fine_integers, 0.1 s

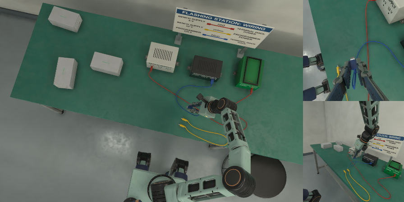R 476 -73 905, 5 44 -90, 99 -13 0, 16. Base. Camera 180 86 2317, 20 4 -98, 21 -98 0
47647,-7287,90457,-21018,-18406,-4880,1568,0,0,0

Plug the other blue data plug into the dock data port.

48422,-8312,90758,-21065,-18367,-4885,0,0,0,0
